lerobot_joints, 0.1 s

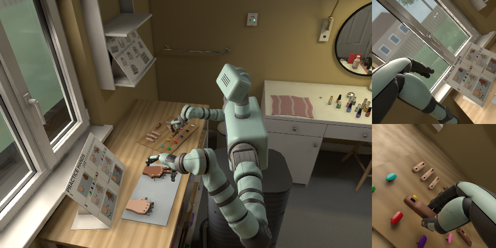R joints -2 43 3 130 52 -107 82, 384 -381 859, 0 -1 -100, 89 -46 0, 14, tips 12 25 104, 18 50 106, 4 52 105. L joints -3 83 61 123 131 -90 37, 355 363 1250, 38 -18 -91, -82 38 -42, 81, tips 13 10 103, 18 -89 104, 3 -90 105. Torso joints 252. Base. Camera 220 1045 1930, 5 -82 -58, -100 -5 -3
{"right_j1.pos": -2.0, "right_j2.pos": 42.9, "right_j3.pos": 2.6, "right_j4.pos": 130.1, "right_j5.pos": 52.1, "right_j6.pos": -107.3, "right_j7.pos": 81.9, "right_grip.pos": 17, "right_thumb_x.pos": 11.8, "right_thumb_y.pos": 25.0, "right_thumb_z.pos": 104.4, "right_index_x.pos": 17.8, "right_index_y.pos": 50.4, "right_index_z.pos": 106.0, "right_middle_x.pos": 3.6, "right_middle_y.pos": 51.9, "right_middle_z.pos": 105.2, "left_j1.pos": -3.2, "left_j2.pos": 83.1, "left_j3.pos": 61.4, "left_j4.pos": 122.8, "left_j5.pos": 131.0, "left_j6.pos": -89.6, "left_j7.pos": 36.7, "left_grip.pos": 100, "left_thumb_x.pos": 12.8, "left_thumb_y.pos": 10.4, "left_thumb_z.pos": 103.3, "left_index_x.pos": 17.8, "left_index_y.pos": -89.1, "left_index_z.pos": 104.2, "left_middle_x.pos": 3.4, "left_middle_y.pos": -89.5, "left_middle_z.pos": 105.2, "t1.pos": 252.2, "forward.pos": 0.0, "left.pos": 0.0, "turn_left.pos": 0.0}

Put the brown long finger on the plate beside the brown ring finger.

{"right_j1.pos": -2.0, "right_j2.pos": 43.7, "right_j3.pos": -0.5, "right_j4.pos": 132.0, "right_j5.pos": 52.2, "right_j6.pos": -102.6, "right_j7.pos": 75.9, "right_grip.pos": 0, "right_thumb_x.pos": 13.5, "right_thumb_y.pos": 37.2, "right_thumb_z.pos": 101.0, "right_index_x.pos": 17.2, "right_index_y.pos": 41.8, "right_index_z.pos": 102.9, "right_middle_x.pos": 3.7, "right_middle_y.pos": 49.2, "right_middle_z.pos": 103.9, "left_j1.pos": -3.2, "left_j2.pos": 83.1, "left_j3.pos": 61.4, "left_j4.pos": 122.8, "left_j5.pos": 131.0, "left_j6.pos": -89.6, "left_j7.pos": 36.7, "left_grip.pos": 100, "left_thumb_x.pos": 12.7, "left_thumb_y.pos": 10.3, "left_thumb_z.pos": 103.3, "left_index_x.pos": 17.8, "left_index_y.pos": -89.1, "left_index_z.pos": 104.3, "left_middle_x.pos": 3.4, "left_middle_y.pos": -89.5, "left_middle_z.pos": 105.2, "t1.pos": 252.2, "forward.pos": 0.0, "left.pos": 0.0, "turn_left.pos": 0.0}
